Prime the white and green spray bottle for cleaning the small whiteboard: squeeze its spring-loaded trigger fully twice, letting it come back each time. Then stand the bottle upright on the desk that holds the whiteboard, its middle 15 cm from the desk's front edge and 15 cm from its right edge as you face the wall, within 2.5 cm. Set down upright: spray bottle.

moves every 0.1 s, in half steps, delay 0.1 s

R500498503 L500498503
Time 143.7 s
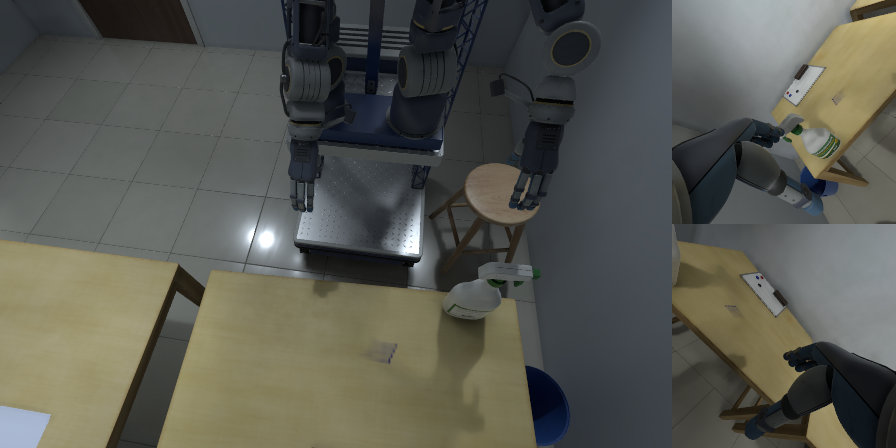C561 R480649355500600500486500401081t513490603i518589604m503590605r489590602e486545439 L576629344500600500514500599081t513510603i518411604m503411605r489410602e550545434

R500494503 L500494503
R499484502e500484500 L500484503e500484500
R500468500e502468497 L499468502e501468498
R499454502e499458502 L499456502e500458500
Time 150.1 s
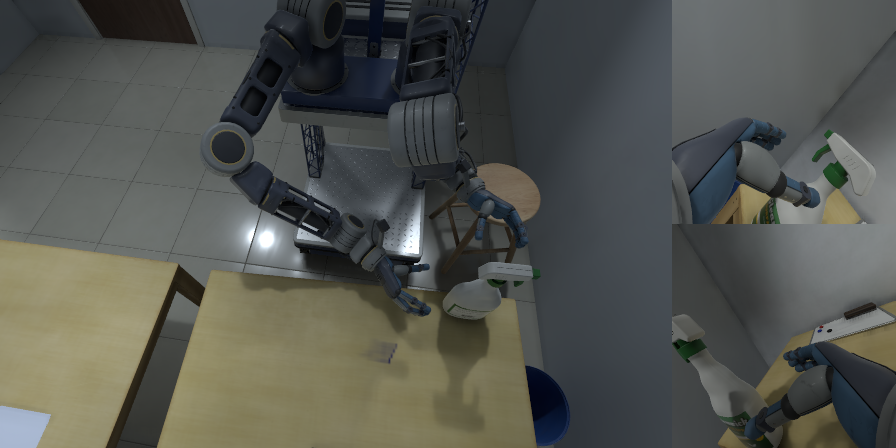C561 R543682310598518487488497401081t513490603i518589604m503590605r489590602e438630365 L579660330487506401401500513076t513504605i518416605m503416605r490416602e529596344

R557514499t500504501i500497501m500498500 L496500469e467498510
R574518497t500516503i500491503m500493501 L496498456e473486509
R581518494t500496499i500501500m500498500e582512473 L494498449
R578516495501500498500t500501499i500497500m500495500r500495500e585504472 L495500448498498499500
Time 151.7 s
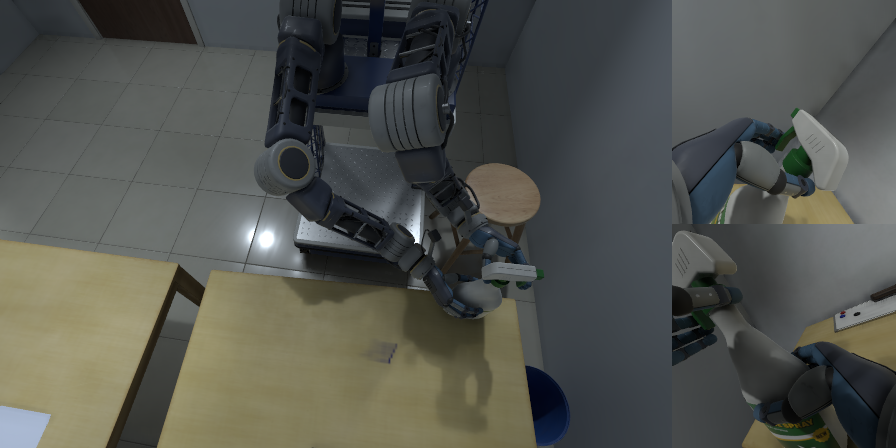C561 R571689308598517488488497401054t513504604i518572605m504571605r490570602e468633356 L577661308488505401401500512060t514494606i518422606m504422605r490422602e522590347

R500500503i500495500 L499498502i500495499r500512500
Rt500508500i500497500m500497500r500499500 Li500498499m500512499r500512500
Rt501520499i500492499m500493499r500498500 Lt500501500m500509500r500512500
Rt502531495i500486498m500490498r500496500 Lt501488501i500505501m500502499r500495500
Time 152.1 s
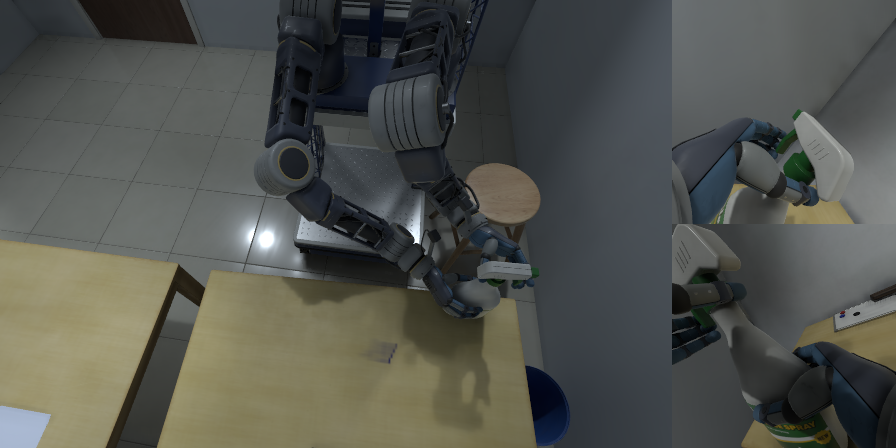C561 R571689308598517488488497401053t513505604i518570605m504571605r489571602e468633356 L577661308488505401401501512066t512503605i518417605m503432605r490435602e522590347

Rt502532494i500484497r500496500 Lt501475500i500512502m500504498
Rt502532493i499482497m500490498r500495500 Lt502465498i499518502m500507497
Rm500489498 Lt501471498m500511497
R497498500 Lt500475497i500512500m501515497r500501500
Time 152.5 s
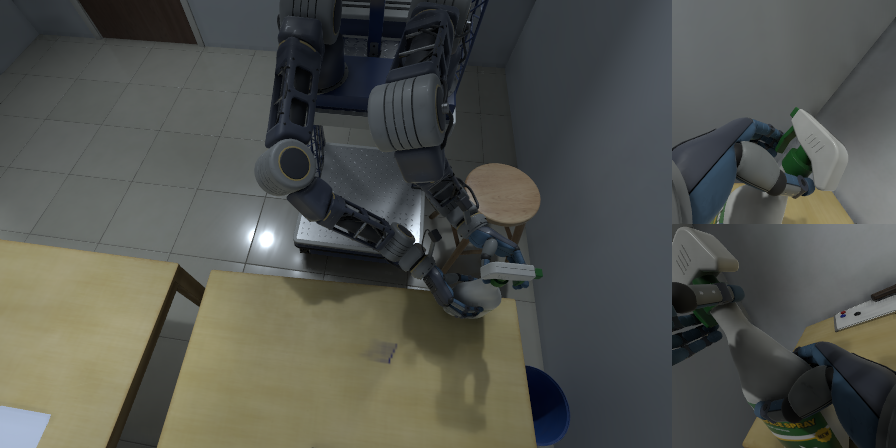C561 R572689308598517488488497401050t513507605i518570605m503570605r489570602e468633356 L576661308487505401401500513050t514492606i517426607m503432605r490430602e522590347

L502498504t499478496i500512499m501513498r500503500
L500498503t498478496i501512499
Lt498477495i501512498m500511498r500504500
L502496504t498475493i501513497m500512497r500505500
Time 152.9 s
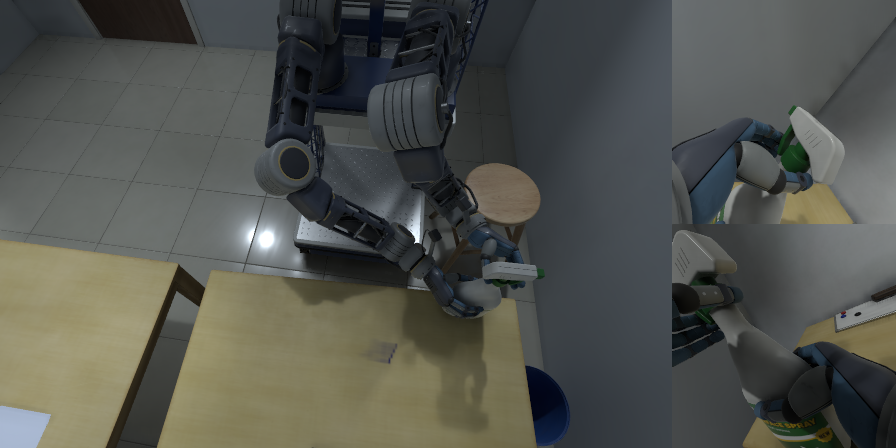C561 R572689308598517488488497401050t513507605i517569605m503569605r489569602e468633356 L576661308487505401401500513042t515489606i517431607m504438605r490432602e521590347

L502496504t498474493r500505500
L500496503t498472493i501513498m501512498r500505500
L499496504
hold
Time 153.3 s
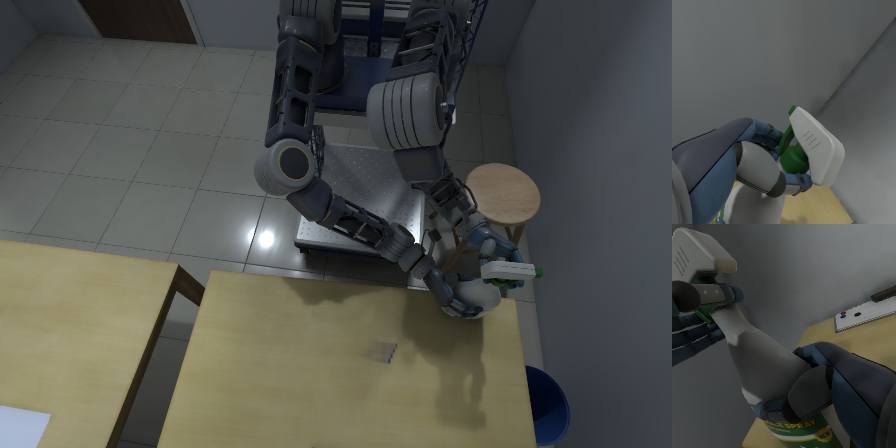C561 R571689308598517488488497401050t513507604i517569605m503569605r489569602e468633356 L575661308487505401401500513041t514489605i517432606m503439605r490438602e521590347

L502496504t498479496i500509499m500509498
L503496502t499493499i500503500m500503499r500499500
Lt500501500i500499500m500499500r500498500
L506496502t500503500i500496500m500497500r500495500
L506496502t501502500i500495500m500497499r500494500
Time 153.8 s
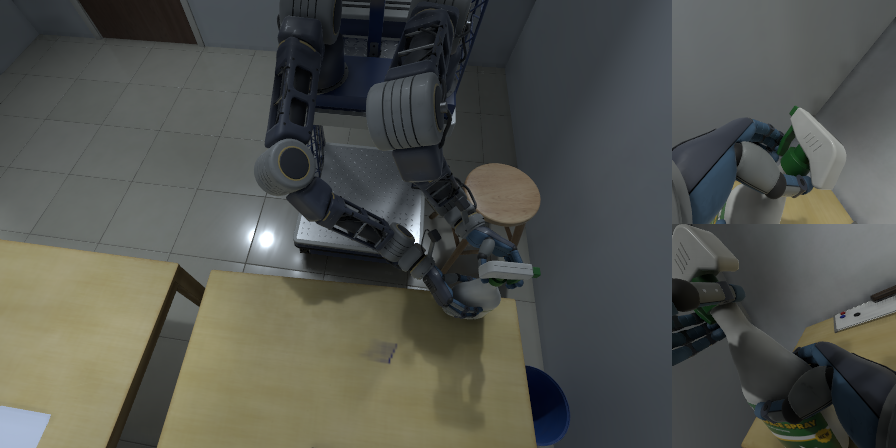C561 R571689308598517488488497401050t513507604i517569605m503569605r489570602e468633356 L575661308488505401401500512048t513494605i517431606m503437606r490438602e521590347

L503498502t501506500i500488500m500486499r500484500
L503498502t500504500i500487499m501487498
R500498503500500500500 Li500493499m501487498
L503498502t499499500i500502499m500497499
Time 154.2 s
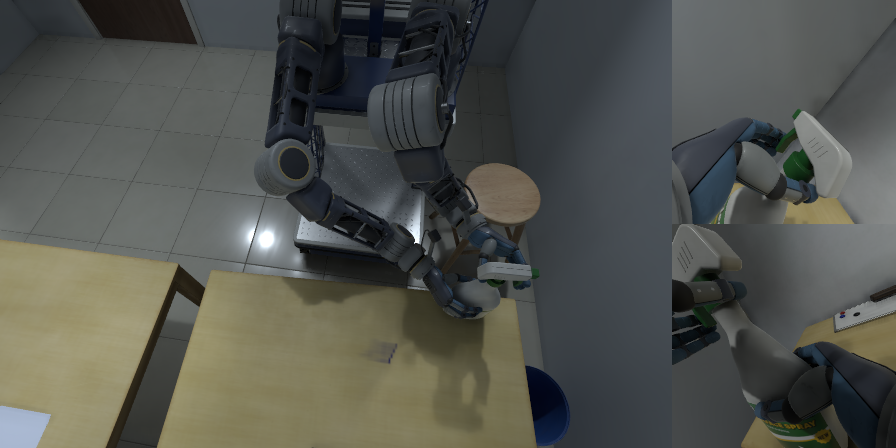C561 R571689308598517488488497401050t513507604i517569605m503569605r489570602e468633356 L576661308488505401401501512068t514502604i517419606m503423605r490425603e522590347

Li500505500m500501500
Lt499493500i500506500m500507501r500506500
Lt500499500i500513500m500513501r500512500
L499498502i500513500m500513500
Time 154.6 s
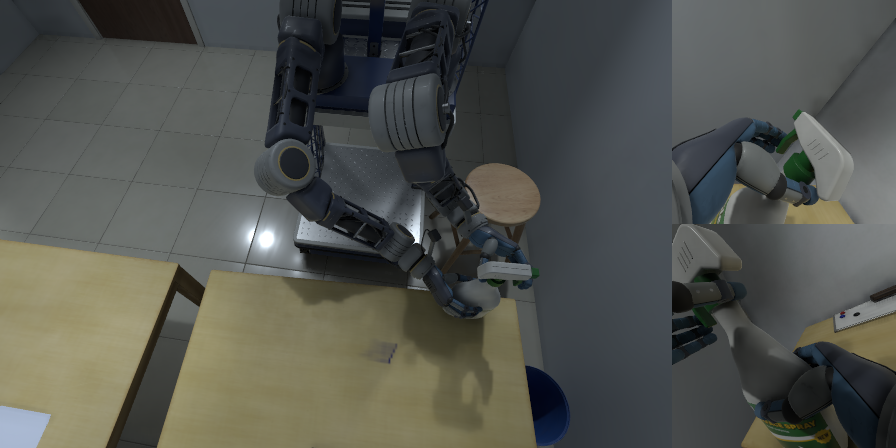C561 R571689308598517488488497401050t513507604i517569605m503569605r489569602e468633356 L577661308488505401401501512068t513501604i517421605m503421605r490422602e522590347

Li500512500m500512500r500512500
Rt501532493r501495499 L496498502i500499500m500512500r500512500
L495498504t500491501i500502500m500500499r500502500
L495500504t500478500i500508499m500501499
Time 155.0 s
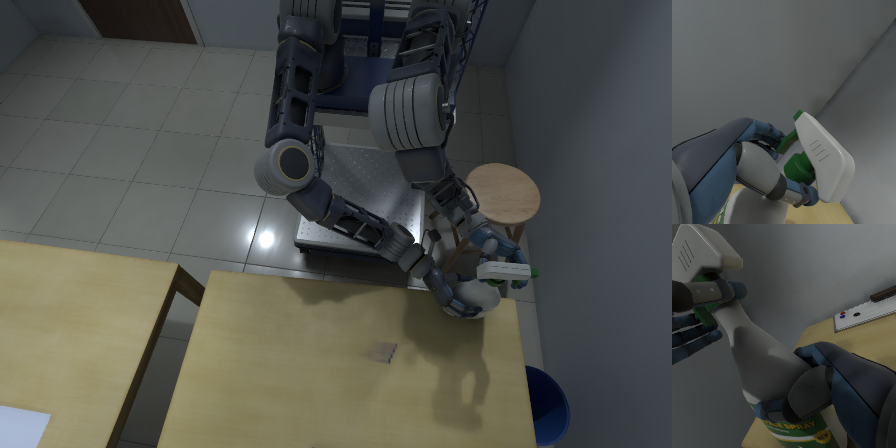C561 R571689308598517487488497401050t513507604i517569605m503569605r489569602e468633356 L577661308488505401401501512059t513503604i517431605m503433606r490437602e522590347

L495500504t501467498i500516498m500505498
L496498502t501468497i500519498m500510498
Lt500471495i500522496m500511497r500502500
Lt500473494i500523495m500510498r500505500
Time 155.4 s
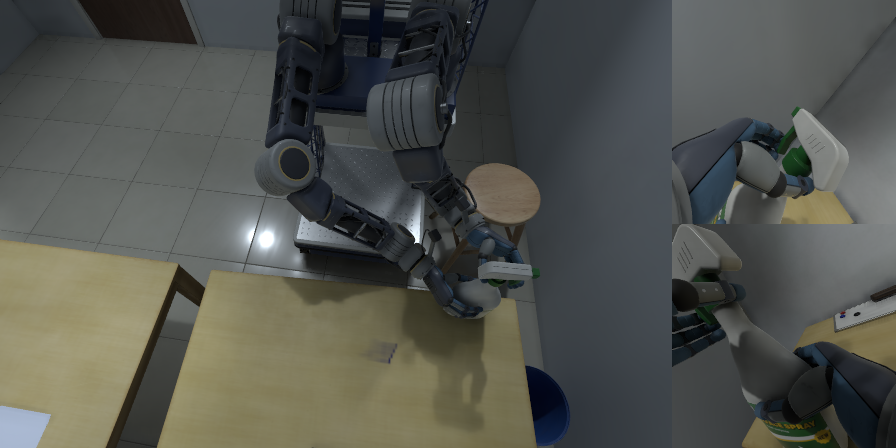C561 R572689308598517488488497401050t513507604i517569605m503569605r490569602e468634356 L575661308487505401401500513046t514492605i517431605m503435605r490435602e521590347

Lt500472494i500522495r500506500
Lt499472493
Lt499478496i501516497m500504499
Lt500492500i501505500m500501500r500499500
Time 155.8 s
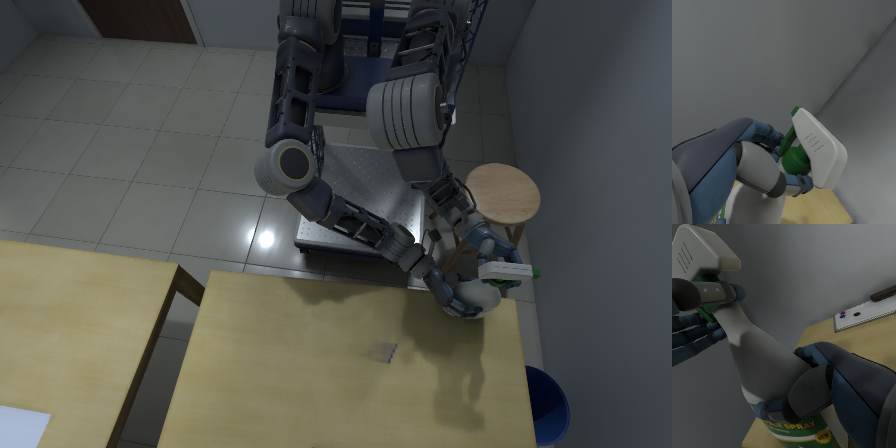C561 R571689308598517488488497401050t513507604i517569605m503569605r490569602e468633356 L575661308487505401401500513041t514491605i516435605m503440604r490441602e521590347

L506496502t500501500i500498500m500499500r500496500
Lt500503500i500496500m500496500r500494500
L506496502t500502500i500496500m500496499r500493500
Lt500510500i500488500m501483500r500484501
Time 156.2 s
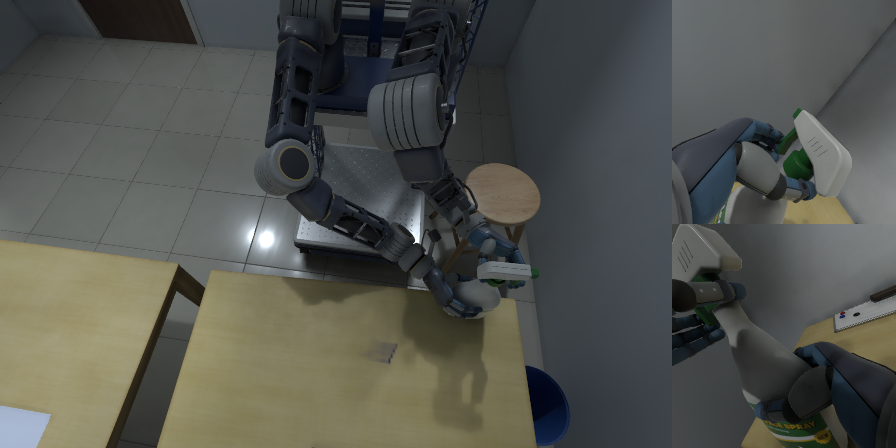C561 R571689308598517487488497401050t513507604i517569605m503569605r490569602e468633356 L576661308488505401401500512055t514499604i516430605m503433605r490437602e521590347

L503498502t500509500i501487500m501482500r500485500
L502498501t499508499i501487499m501482499r500485500
L503498502t499499500i501496500m500494500r500491499
L503498512m500501500r500495499
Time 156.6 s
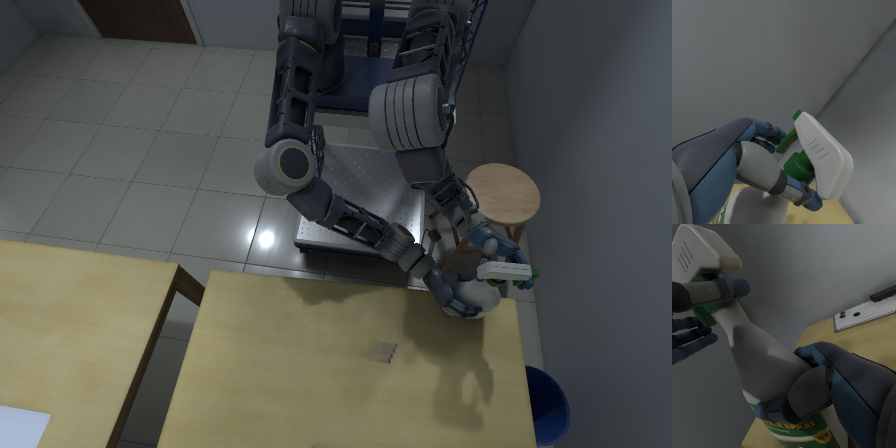C561 R571689308598517488488497401050t513507604i517569605m503569605r490569602e468633356 L577661308488505401401501512081t513508604i517416605m503414604r489420603e522590347

R500496500 L506496528
R500492500 L512494547t500498500i500502500
R500484500 L518490565
R502470501 L525486572
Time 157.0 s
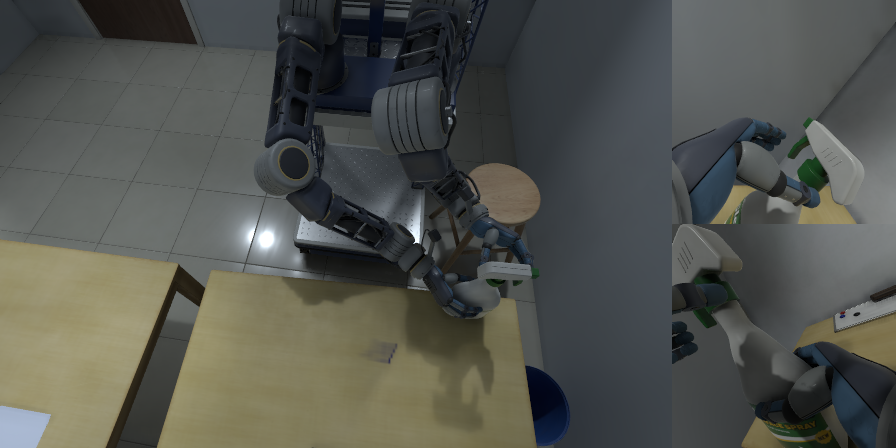C561 R571689308598517488488497401050t512507604i517569605m503569605r489569602e468633356 L579660315488505401401500512075t513504605i517417605m503417605r489417602e523591346

R502458501 L534482570e520518490
R499458502 L540478559e522520492
R499464502t505532494i501483498r500495500 L540478544e529514492
R500474503 L532482527e528506494
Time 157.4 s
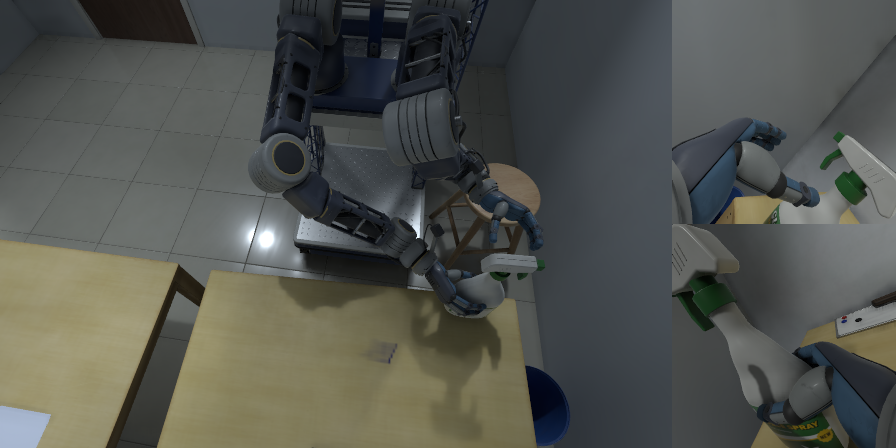C561 R571682308598517487488497401050t509507604i517569605m503570605r489570602e466629355 L586657329488505401401500512074t513504605i517418605m503417605r489417602e527595345

R500484500 L521490516e521504496
R499490502t507532493m501490498 L511494509e507502498
hold
hold
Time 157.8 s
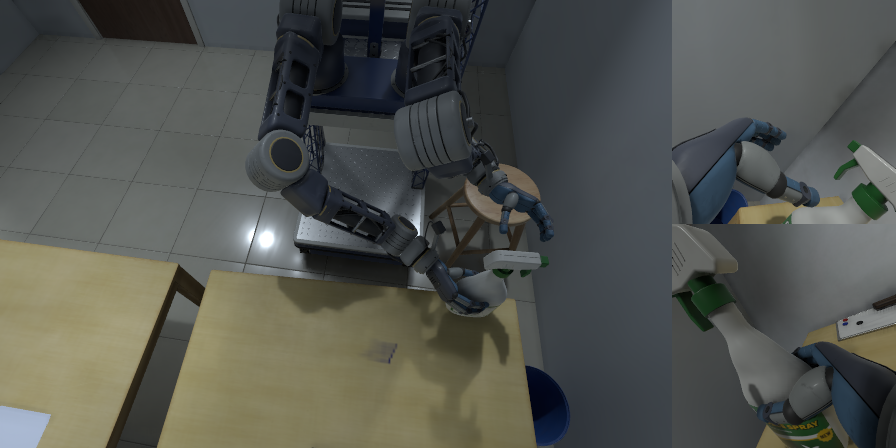C561 R571679308598517488488497401050t510507604i518569605m503570605r489570602e466626355 L590655332488505401401501512074t513504605i517418605m503417605r489417602e532596344

hold
R487496500
R471496498500502500500
R440496496500504500500
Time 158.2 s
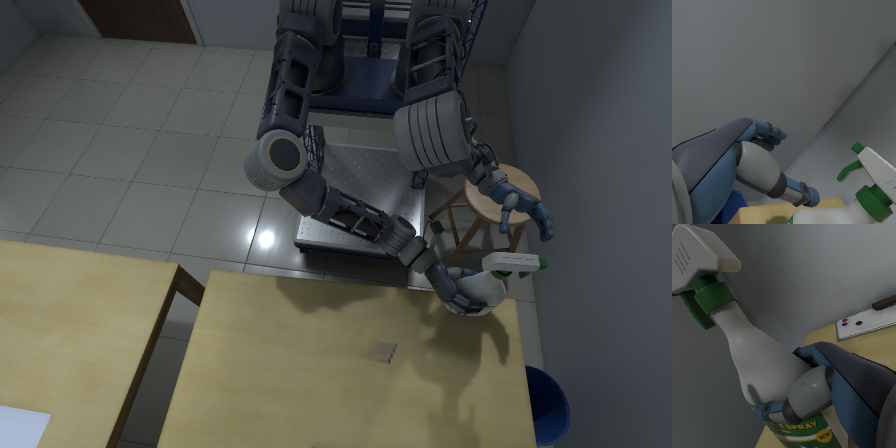C561 R569679308598517487488497401050t511507604i518569605m503570605r489570602e465626355 L590655332488505401401501512074t513504605i517418605m503417605r489417602e532596344

R414496494500504500500
R395496492500504500500 L499498502
R392494492500506500500t506532493
R391496491500506500500
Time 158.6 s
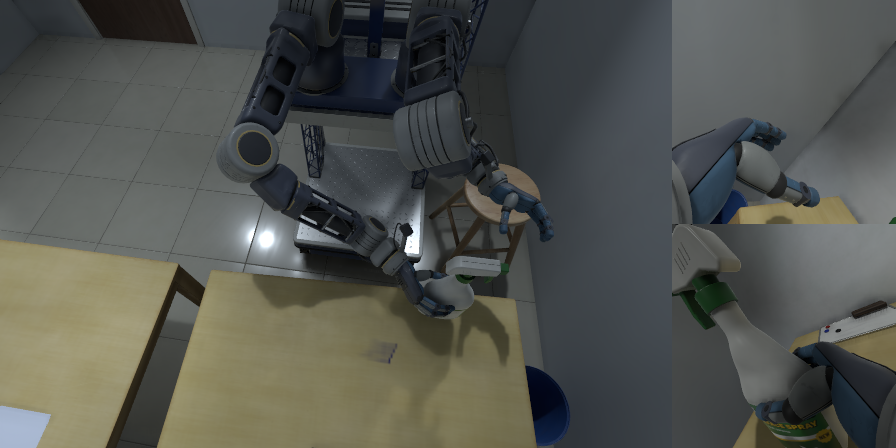C561 R550679306597517484484497401050t511507604i518569605m503570605r489570602e452624358 L590655331488505401401501512074t513504605i517418605m503417605r489417602e531596344

R392496492498504499500
R392496492498506499500
R392496492500506500500 L500498503
R392494492500506500500
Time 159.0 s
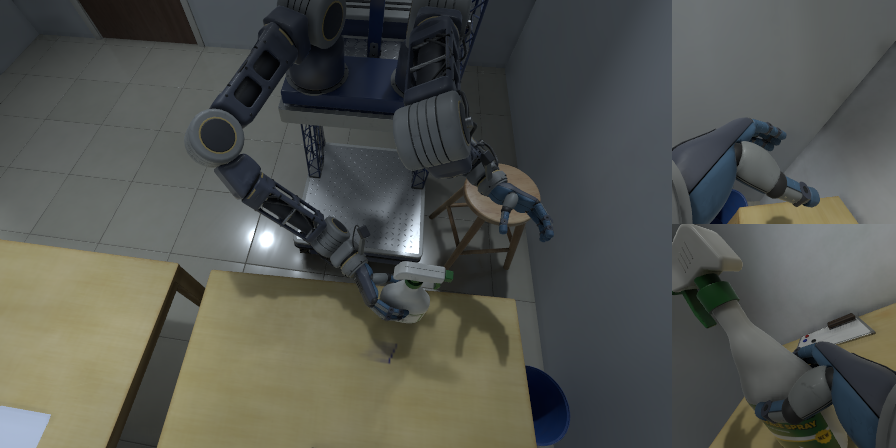C561 R527679303596517480480497402050t512507604i518569605m503569605r489570602e435621365 L590655331488505401401501512074t513504605i517418605m503417605r489417602e531596344

R392496492500506500500
R393496490500504500500
R392496489500504500500
R392496492500506500500
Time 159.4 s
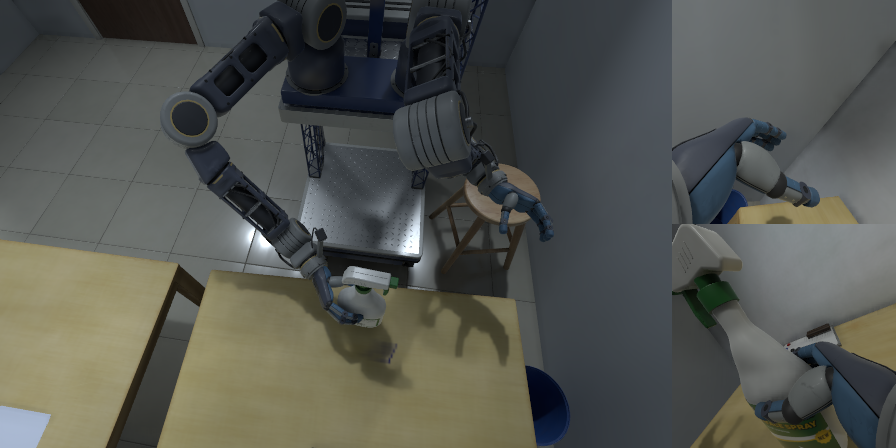C561 R503679301596517476476497403050t513507604i518569605m503569605r489570602e422618373 L590655332488505401401501512074t513504605i517418605m503417605r489417602e531596344

R392496492500506500500
R393496490500506500500
R392496489500506500500
R392496492500506500500
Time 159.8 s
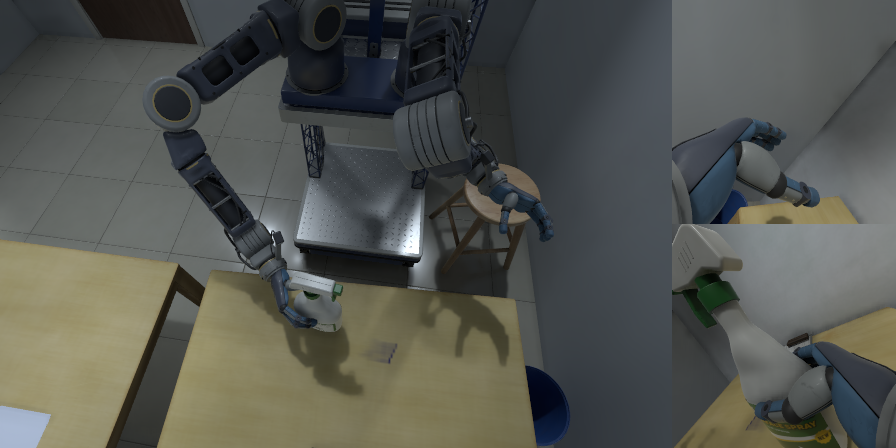C561 R480680299594517472472497404050t513507604i518569605m503569605r489570602e414614381 L590655332488505401401501512074t513504605i517418605m503417605r489417602e531596344

R392496492500506500500
R393496490498506499500
R396498490498506499500
R402502492500506500500
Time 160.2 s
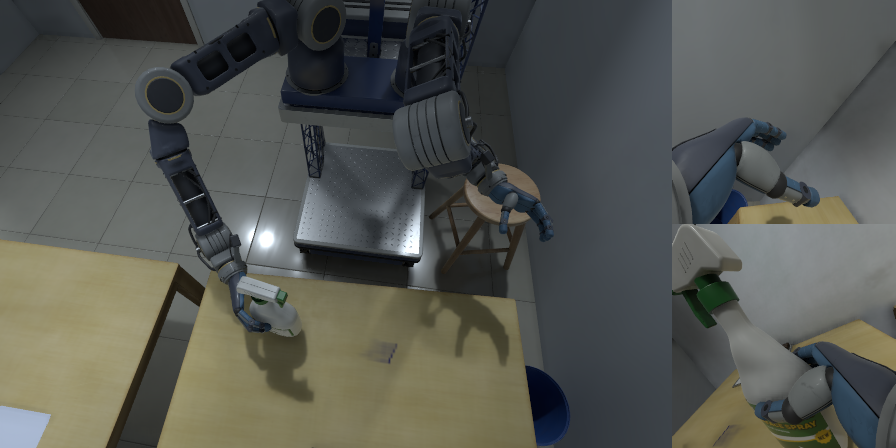C561 R456680296593517468468497405050t513507604i518569605m503569605r489570602e410612384 L590655332488505401401501512074t513504605i517418605m503417605r489417602e531596344

R414508494
R440520496
R464532497
R484530501e507540498
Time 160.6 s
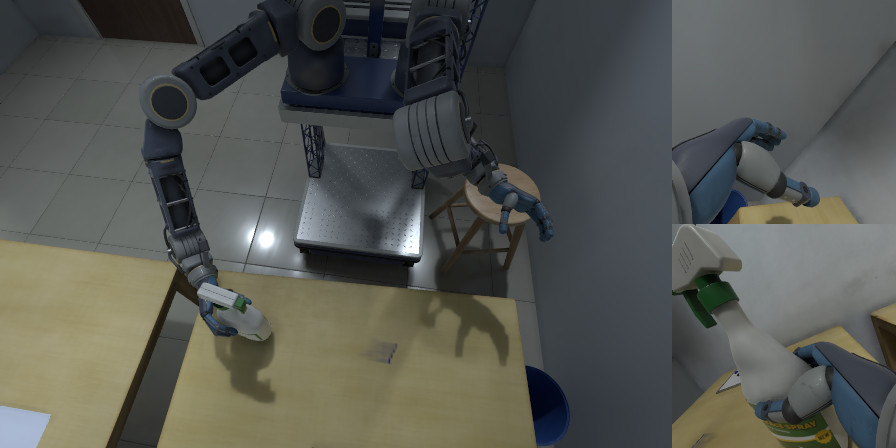C561 R440684295593517466466497406050t513507604i518569605m503569605r489570602e410615385 L590655332488505401401501512074t513504605i517418605m503417605r489417602e532596344

R496522502e504530501
R500510500
R502504501
hold
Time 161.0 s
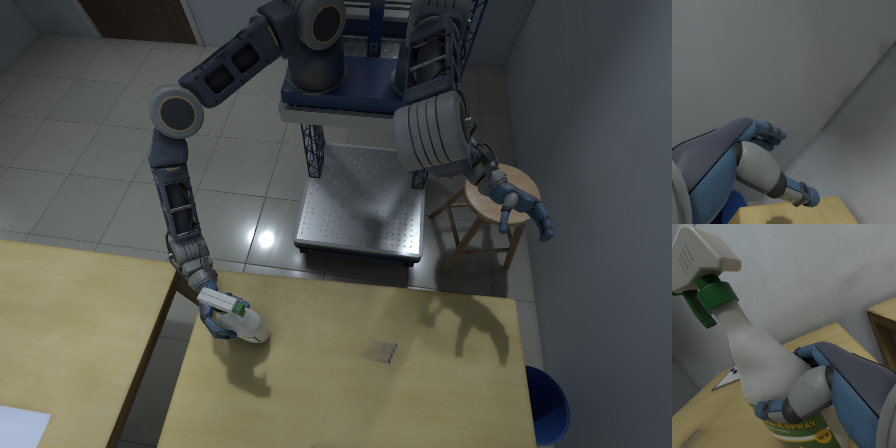C561 R438689294593517466466497406050t513507604i518569605m503569605r489569602e412621385 L590655332488505401401501512074t513504605i517418605m503417605r489417602e532596344

hold
R502500501t503524496i499486498m500493499r500497499
R502502501t501508500i500495500m500497500r500499500
R499500502t499499500i500501500m500501500r500501500
R496498505t499497500i500503500m500504500r500504500
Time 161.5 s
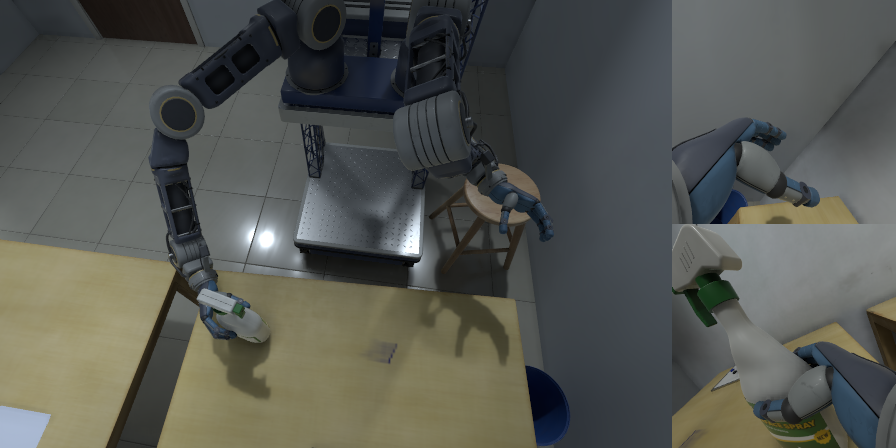C561 R438689294593517466466497406051t514506604i518569605m503569605r489569602e412622385 L590655332488505401401501512074t513504605i517418605m503417605r489417602e532596344

R485494509t499496500i500506500m500506500r500506500
R469490514t499486499i500517499m500517500r500515500
R443484521t499488499i500512500m500513500r500511500
R421478530t499492500i500509500r500509500
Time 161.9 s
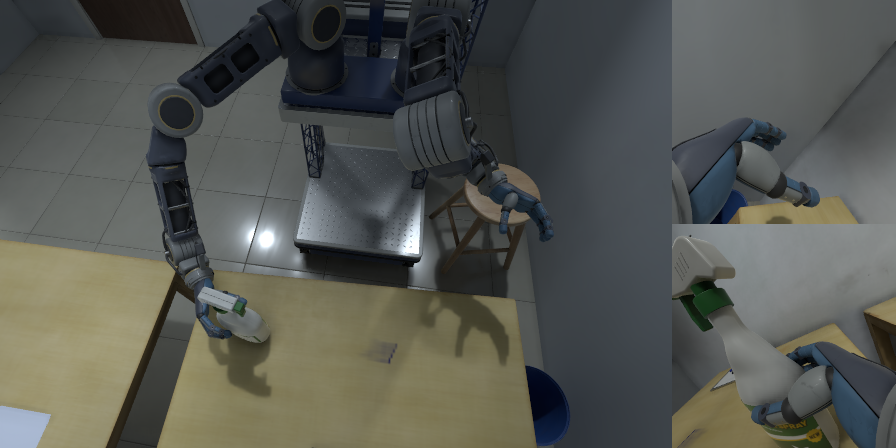C561 R435688296593517466466497406064t513500605i518576606m503576606r489576602e411621386 L590655332488505401401501512074t513504605i517418605m503417605r489417602e532596344

R410468537t500499500r500504500
R410460537t500501501e477482530
R420456531e479482527
R435456525e485480519
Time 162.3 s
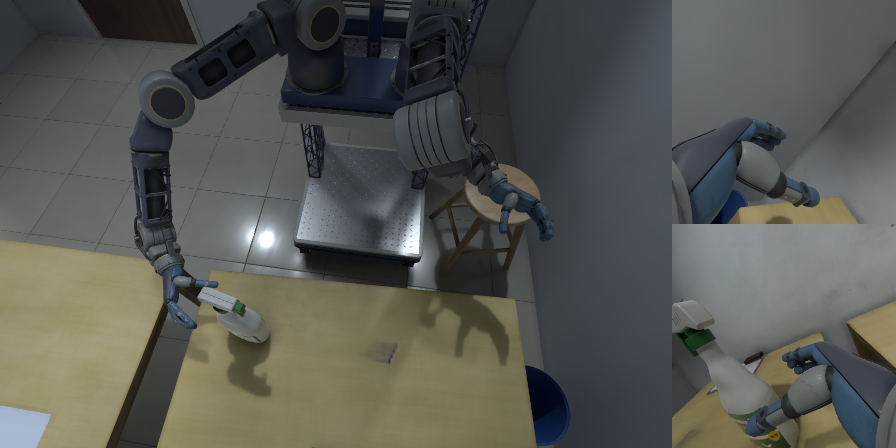C561 R416682302593517466466497406081t513492604i518586605m503585605r489585602e406618391 L590655332488505401401501512074t513504605i517418605m503417605r489417602e532596344

R458462518t500501500e488482516
R476474512e493486512
R491486505e498494503
Re502496497
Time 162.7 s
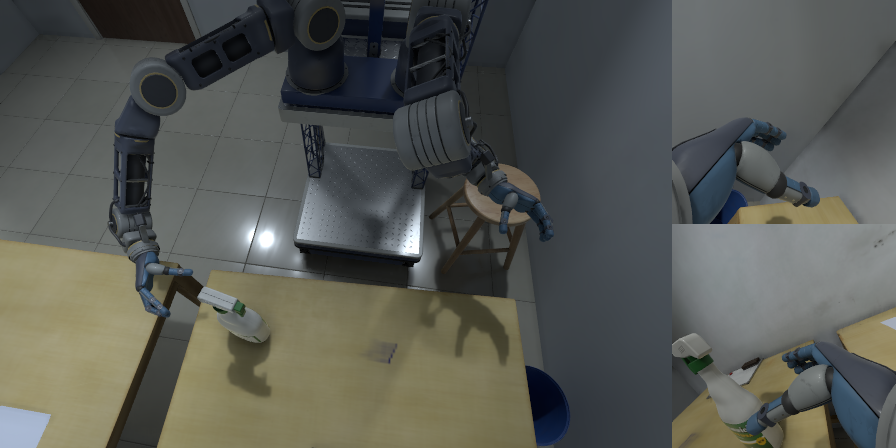C561 R406675306593517466466497406080t513493604i518585605m503585605r489586603e404614394 L590655332488505401401501512074t513504605i517418605m503417605r489417602e532596344

hold
hold
hold
R502498501
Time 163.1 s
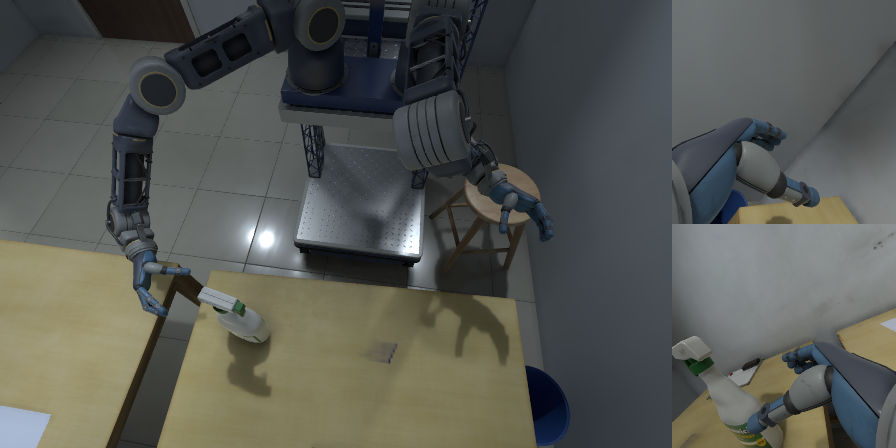C561 R406674306593517466466497406079t513494604i518585605m503585605r489586603e404613394 L590655332488505401401501512074t513504605i517418605m503417605r489417602e531596344

hold
hold
R502498501
hold
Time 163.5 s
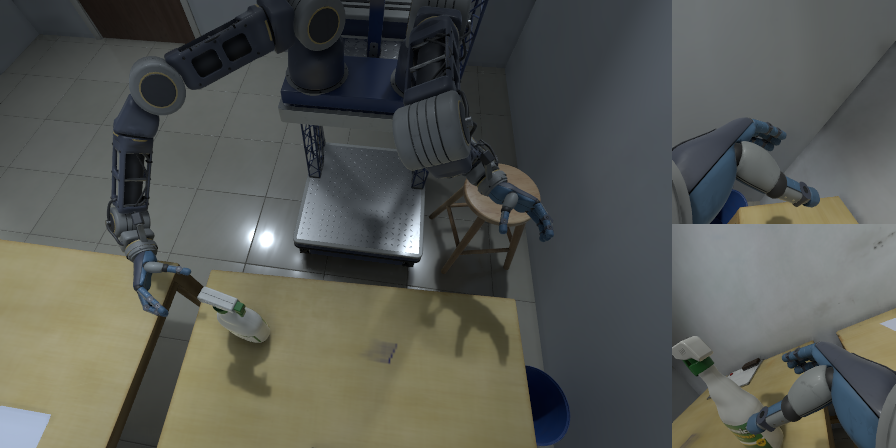C561 R406674306593517466466497406080t513493604i518585605m503585605r489586603e404613394 L590655332488505401401501512074t513504605i517418605m503417605r489417602e531596344

hold
hold
hold
hold
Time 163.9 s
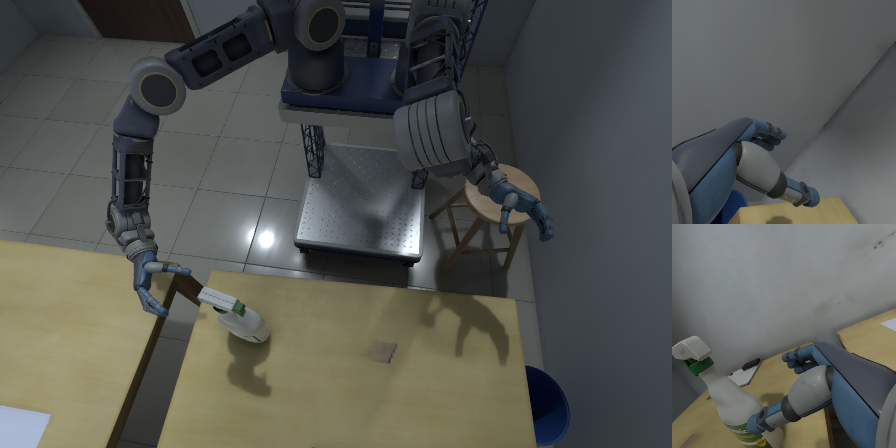C561 R406674306593517466466497406080t513493604i518585605m503585605r489586603e404613394 L590655332488505401401501512074t513504605i517418605m503417605r489417602e532596344

hold
hold
hold
hold
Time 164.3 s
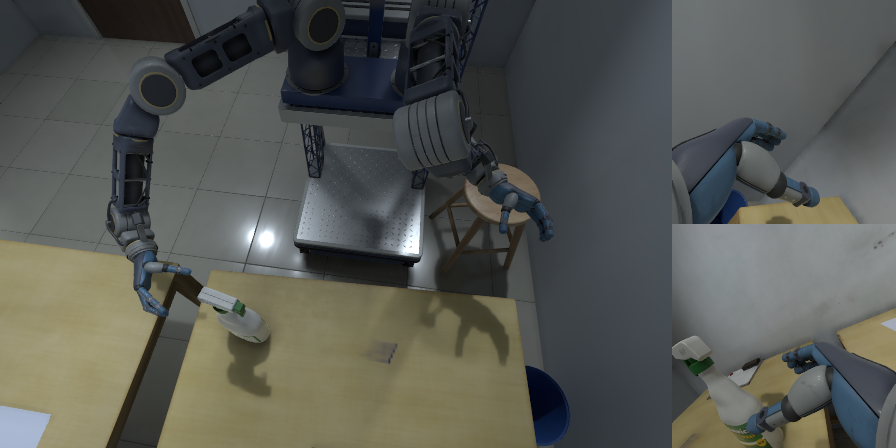C561 R406674306593517466466497406080t513493604i518585605m503585605r489586603e404613394 L590655332488505401401501512074t513504605i517418605m503417605r489417602e532596344

done
